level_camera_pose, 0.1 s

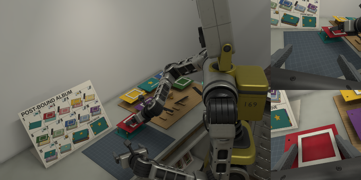R -81 905 1206, -57 64 51, 67 0 75, 92. L -105 847 900, -33 37 87, 94 0 35, 110. Base. Camera 973, -4 51 86, 100 8 0
R480726551443564551567500575092 L474712475467537587594500535110 B500500500

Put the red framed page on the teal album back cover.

R477727551443564551566500575078
